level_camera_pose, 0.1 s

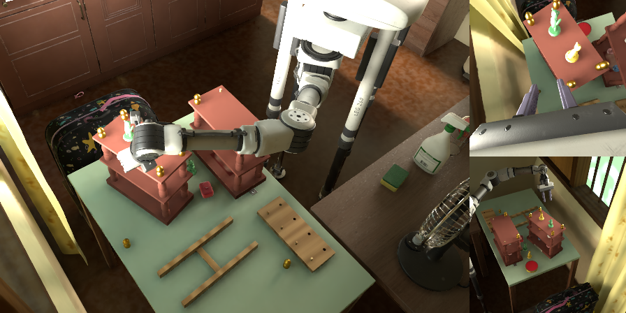R -209 924 691, -27 88 39, 82 0 58, 38. Base. Camera 1276, 4 79 61, 100 -5 0
R448731423473588539582500558038 B500500500

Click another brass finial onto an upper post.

R445746417465587534570500572038
